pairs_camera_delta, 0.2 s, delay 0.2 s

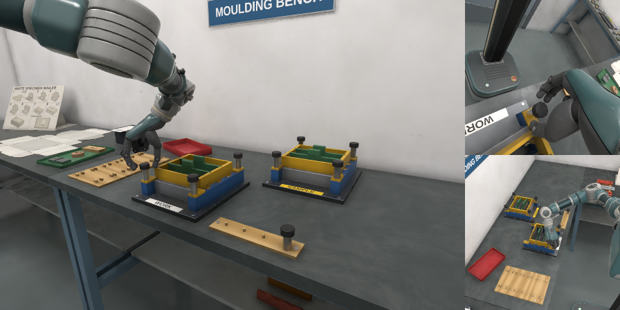R -239 25 754, 3 96 29, -100 5 -7, 40, tips 14 19 124, 23 74 125, 6 74 125, -10 40 65, -22 40 58. Base. Camera 347, -3 -95 -30

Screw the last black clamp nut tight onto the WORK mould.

position x=+19 y=-30 z=-25 rotation rx=+0.7 ry=+7.4 rz=+2.3 grip=+1 thumb thumb_x=+0 thumb_y=+0 thumb_z=+0 index index_x=+1 index_y=+0 index_z=+0 middle middle_x=+0 middle_y=+0 middle_z=+0 ring ring_x=+0 ring_y=+0 ring_z=+0 little little_x=+1 little_y=-1 little_z=+2 | base forward=+0 left=+0 turn_left=+0.0
